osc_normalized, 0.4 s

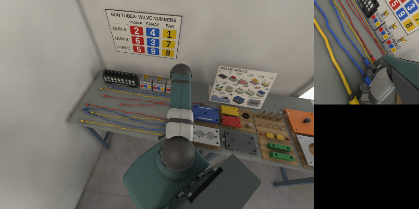R 283 -202 -2, -9 -14 -99, 86 -52 0, 14, tips 18 26 107, 18 66 108, 7 44 68. Base. Head -37 55. Camera -2 130 953, 46 -34 -82, -60 -80 0

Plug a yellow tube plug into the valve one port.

[0.005, -0.004, 0.040, 0.000, 0.000, 0.000, 0.75, -0.001, 0.009, -0.006, -0.004, -0.007, 0.000, 0.000, 0.003, 0.021, 0.000, 0.000, 0.000, 0.000, 0.000]
